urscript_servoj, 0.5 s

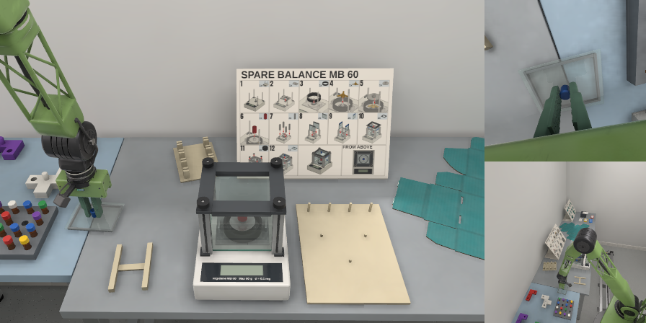R joints -17 33 132 1 14 -5, 612 175 11, 0 0 -100, -36 93 0, 16. Torso joints 577. Base. Camera 98 -506 814, 69 35 -64, 44 -90 -1
servoj([-0.3052, 0.5842, 2.3060, 0.0115, 0.2514, -0.0787])
rq_move(215)
set_torso([0.577])
set_base([0.000, 0.000, 0.0000])

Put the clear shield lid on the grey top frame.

servoj([-0.3039, 0.4558, 2.2583, 0.0070, 0.4265, -0.0796])
rq_move(234)
set_base([0.000, 0.000, -0.0001])
